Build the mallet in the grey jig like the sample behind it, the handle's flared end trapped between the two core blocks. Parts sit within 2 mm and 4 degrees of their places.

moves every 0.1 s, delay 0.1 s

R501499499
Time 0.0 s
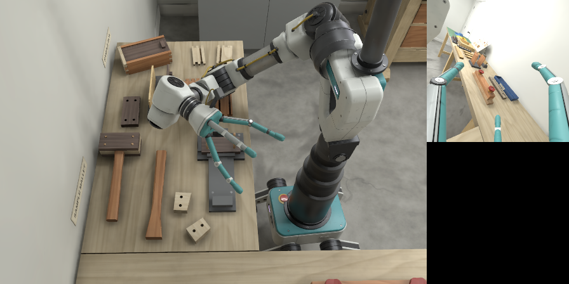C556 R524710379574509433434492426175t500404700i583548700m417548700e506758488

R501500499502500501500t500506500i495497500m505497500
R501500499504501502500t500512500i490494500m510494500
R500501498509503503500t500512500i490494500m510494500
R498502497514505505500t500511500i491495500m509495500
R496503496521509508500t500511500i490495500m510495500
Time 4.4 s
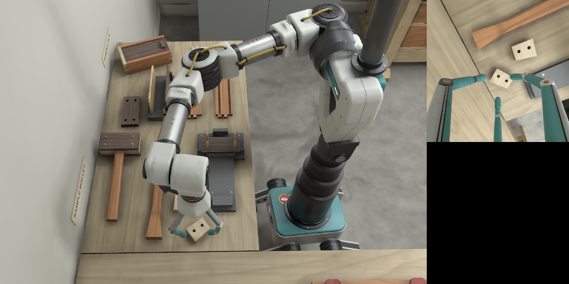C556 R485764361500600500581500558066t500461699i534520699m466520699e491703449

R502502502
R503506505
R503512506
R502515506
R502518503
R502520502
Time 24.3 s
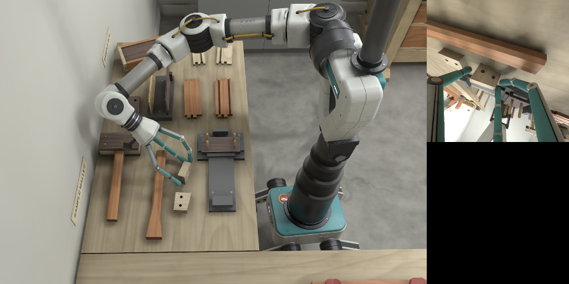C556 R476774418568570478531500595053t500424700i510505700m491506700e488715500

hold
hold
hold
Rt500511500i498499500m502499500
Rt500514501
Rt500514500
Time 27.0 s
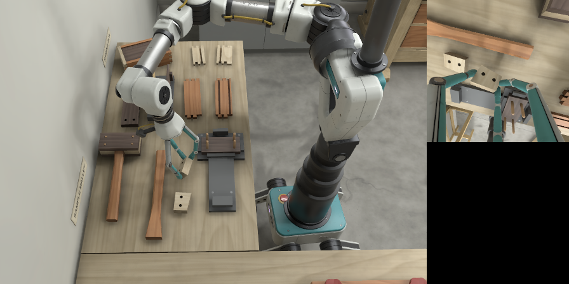C556 R477768417517598494530500595040t500438700i507504699m492504699e488692507

R514500494514499544500
R513505494515499546500
R512510495514500546500
R508514496511500538500
R505515497507500527500
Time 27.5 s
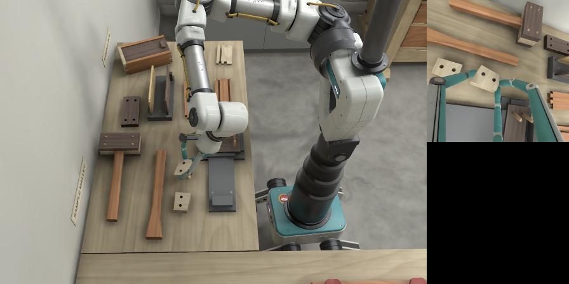C556 R478769417452586516529499596040t500438700i507504699m492504699e488674484

R502513499504500514500
R502510500
hold
hold
hold
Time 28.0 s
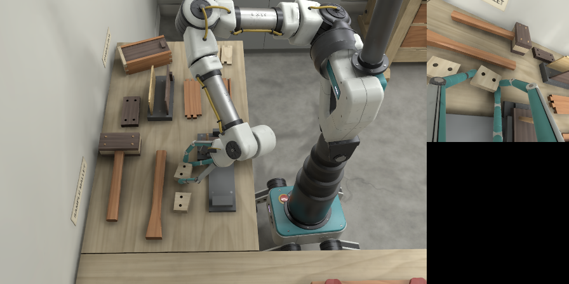C556 R478773417433571521529499596040t500438700i507504699m492504699e489675468

hold
R501500499500500501500
R500503500
R500505500
R500505500500500501500
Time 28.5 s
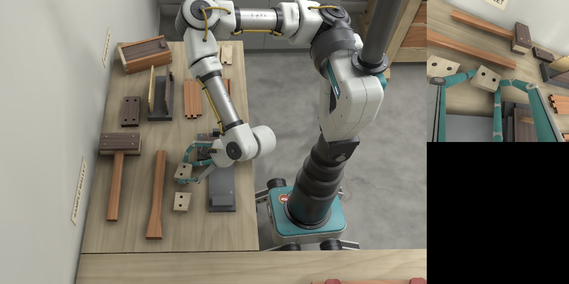C556 R477774417432571521529499596040t500438700i507504699m492504699e489675467

R501504499
R502504499
R502503499
R501503500
R501502499
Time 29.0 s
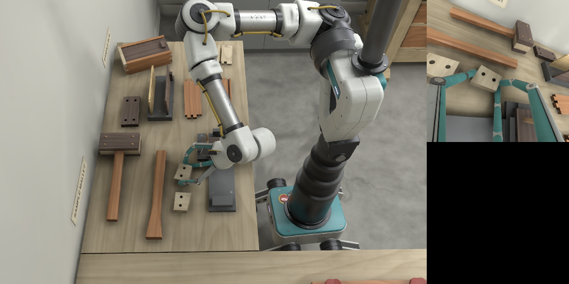C556 R477776417432570521529500596040t500438700i507504699m492504699e489677466

R501501499
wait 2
Rt500485500i507504500m493504500
Rt500481499i510506500m489506500
Rt500478497i510507500m489506500
Rt500492499i502502500m487508502
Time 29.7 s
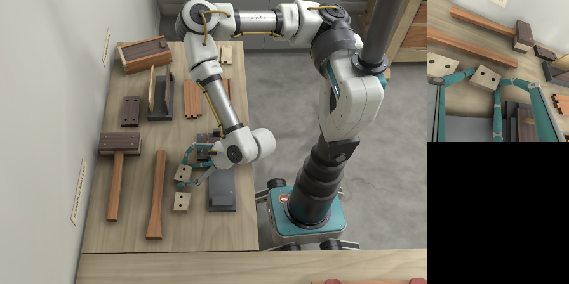C556 R477777417432570521529500596053t500426700i513507699m491505697e489678466

Rt500503501i496498500m485508504
Rt500508502i495497500m486506505
Rt500506501i496498500m489504504
Rm490501504
Rt500501500i499499500m491500504
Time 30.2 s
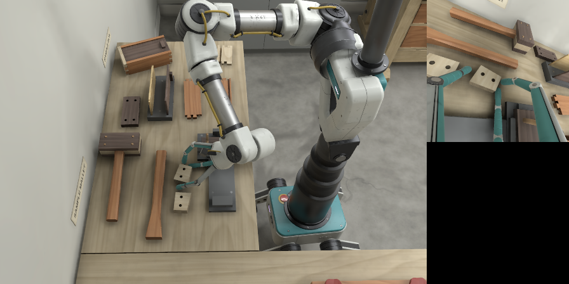C556 R477776417432570521529500596056t500424700i512507699m489507697e489677466

Rm492498504
Rm491498504
Rm489499504
Rm487500503
Rm485501503
R500501501m484502502
R501499502m482503502
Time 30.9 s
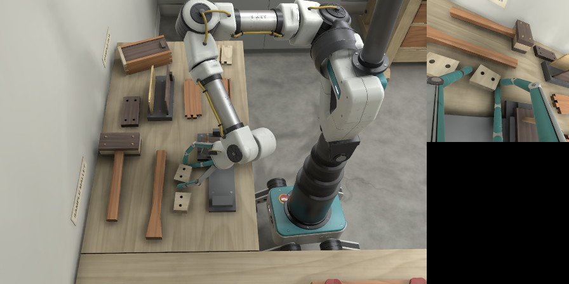C556 R477776417432570521529499596054t500424700i511506698m490505699e489677466

R502494502m483503502
R503488501m484505502
R502481501m488507503
R501476500m499506502
R501476500m511501500
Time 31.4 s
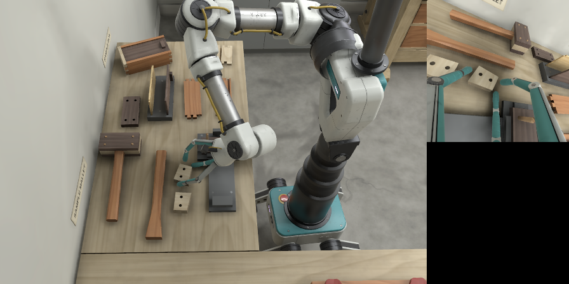C556 R478773418432570521529500596064t500424700i511506698m475509700e489675468

R502481499i500500501m513496499
R501488499
Rm504497499
hold
hold
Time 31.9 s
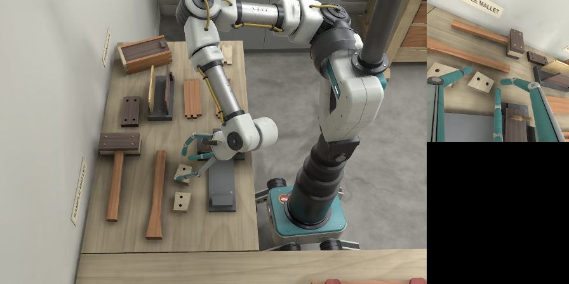C556 R478766418432570521529500596056t500424700i511506699m488507700e490670470

R501496499t500502500i523513500m478513500
R501492499500500499500t500507500e502491504
R500484498498500493500t500511500e501488520
R498478497495500485500t500511500
R493477496491501471500t500511500i501501500
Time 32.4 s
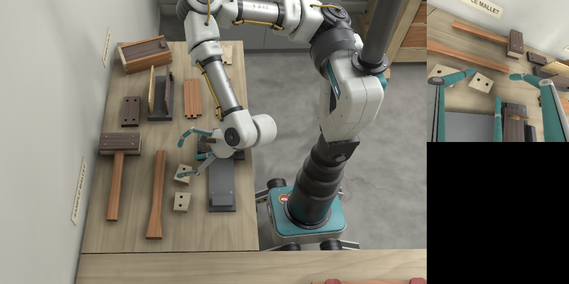C556 R478763417435574520529499596083t500434700i534519700m467520700e490668472

R489481494488501458500t500511500
R485487491485501453500t500511500
R484494487485501456500t500511500
R486502485489501469500t500512500
R491510485494501482500t500501500i499499500m502499500
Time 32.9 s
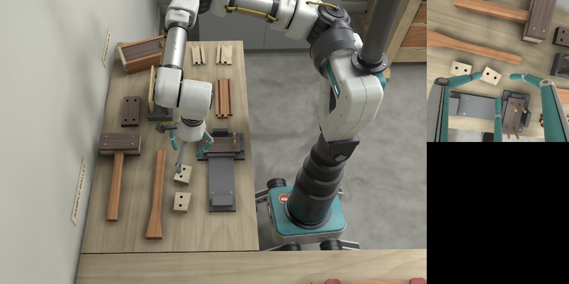C556 R476759413490599504531500595071t500452700i534520700m466520700e488676498

R496516487t500508498i487493497m513492497
R498519489t500503500i501500500m499500500
R499517493t500505500m496502500
R499513497i507504501m493504501
R500507499
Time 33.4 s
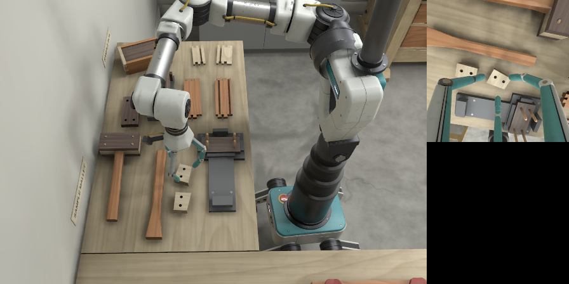C556 R474766409500600500531499595065t500460699i533519699m467519699e486685496

hold
hold
hold
R501509500500501500500
R501518500
R502525500
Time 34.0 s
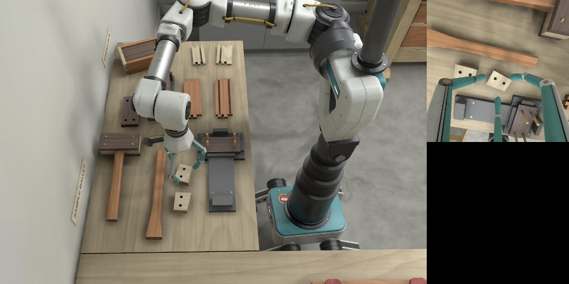C556 R474768409500600500531500595065t500461699i534519699m466519699e486687496

R501523499
R502515499
R501507499
hold
hold
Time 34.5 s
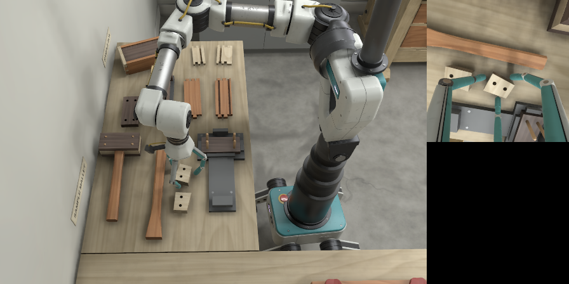C556 R474776409500600500532500595065t500461699i534519699m466519699e486691496

hold
Rt500508500i489494500m511494500
hold
Rm508495500
Ri495498500m504498500
Ri492497500m507497500
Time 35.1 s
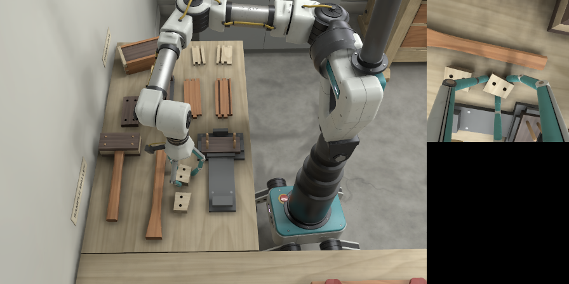C556 R474777409500600500532500595048t500468699i526515700m474514700e486691496

Rt500502500i490496499m509496499
Ri488495498m512496498
Rt500504500i486495497m514496497
Ri485495496m516497495
hold
hold
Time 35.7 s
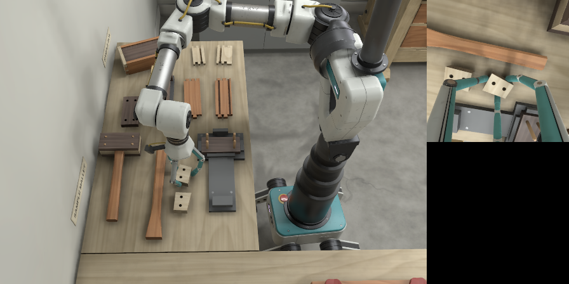C556 R474776409500600500532500595046t500468700i525513700m475513700e486691496

R501494499
R502488500
R506476505500498500500
R512466514500495500500
R523459529500489500500
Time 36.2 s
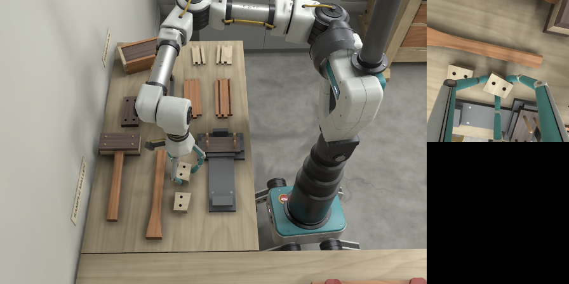C556 R475772410500600500531500595046t500468700i525513700m475513700e486689496

R533458542500484500500
R540467551500481500500e516483554
R541477551500481500500e518488552
R533490541501484499500
R523498527501489499500
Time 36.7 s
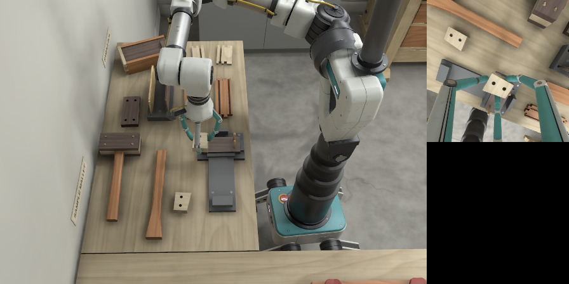C556 R489757429499600499507501600046t500468700i525513700m475513700e491681516

R513502513501494499500
R506502504
R502501500
hold
hold
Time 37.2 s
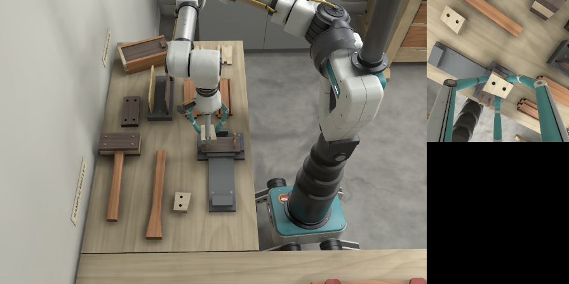C556 R494758434500600500499500600046t500468700i525513700m475513700e494681523

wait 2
R501500499500501501500
R501502499499501501500
R501504499499501501500
R501505499
R501506499
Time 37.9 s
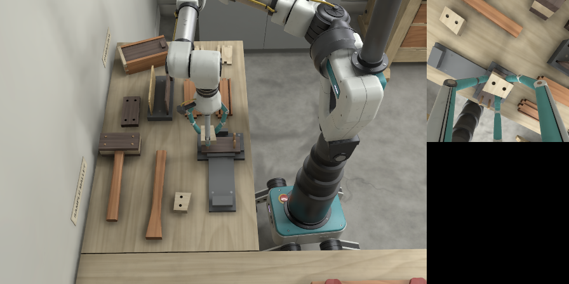C556 R493759434499600499500501600046t500468700i525513700m475513700e494682523

R502506499
R502506499
R501506499
R501506499
R501506499
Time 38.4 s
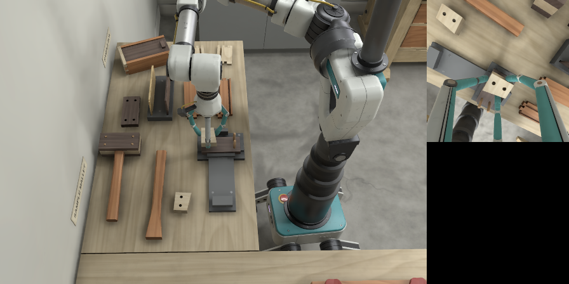C556 R494762434499600499500501600046t500468700i525513700m475514699e494684523

R501506499
R501506499
R501506499
R501506499
R501506499
